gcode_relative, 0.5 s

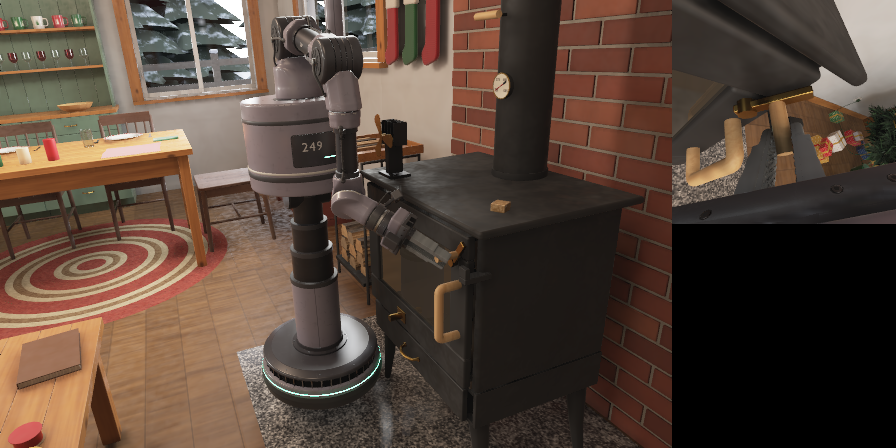R 557 151 780, 64 60 -48, 60 0 80, 18. Camera 1407 -395 1249, -89 31 -35, 35 93 -7

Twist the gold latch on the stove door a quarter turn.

G91 G1 X-14.3 Y0.0 Z4.3 A-0.5 B-17.4 C-0.7 S13.9
